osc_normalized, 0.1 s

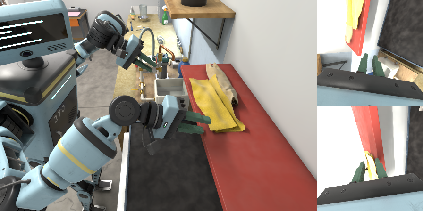R 677 -266 387, 94 15 -32, -31 -5 -95, 30. L 509 11 393, 79 12 -61, -60 -8 -79, 16. Base. Camera 591 -598 746, -6 74 -67, 100 9 0

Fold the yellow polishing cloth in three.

[-0.063, -0.010, -0.007, -0.011, 0.050, 0.007, 0.21, 0.002, 0.000, -0.001, 0.000, 0.000, 0.000, 0.72, 0.004, 0.000, 0.004]
